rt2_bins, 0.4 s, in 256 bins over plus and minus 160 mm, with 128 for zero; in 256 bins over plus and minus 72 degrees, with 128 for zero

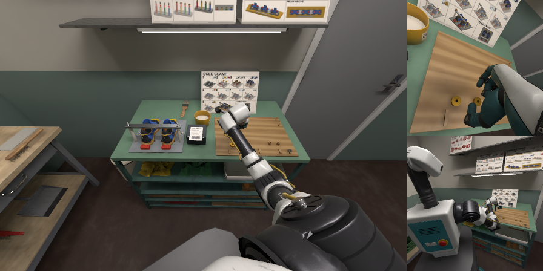R 500 -498 134, -1 4 -100, 58 -81 -4, 22, tips 17 21 107, 17 72 108, 6 43 74, -10 40 66, -21 39 59. Base. Head -30 45. Camera 62 -46 710, 61 -35 -71, -50 -87 0

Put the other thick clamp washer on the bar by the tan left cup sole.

0 76 59 116 127 129 108 197 128 128 128 128 128 128 128 128 128 128 128 128 128 128 128 128 128 128 128 128
